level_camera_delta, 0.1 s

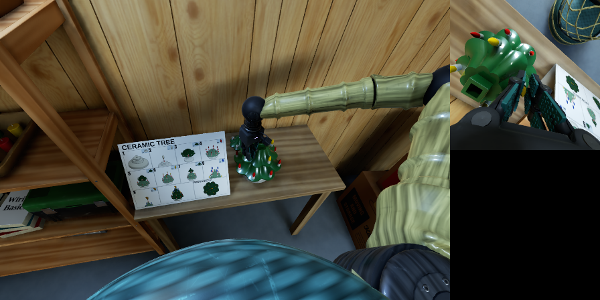R 100 658 548, 0 100 0, -87 0 -50, 11. Base. Head -19 49. Camera 844, 0 76 65, 100 0 0

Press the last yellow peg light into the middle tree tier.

R499507499500500499489 B500500500 E501500
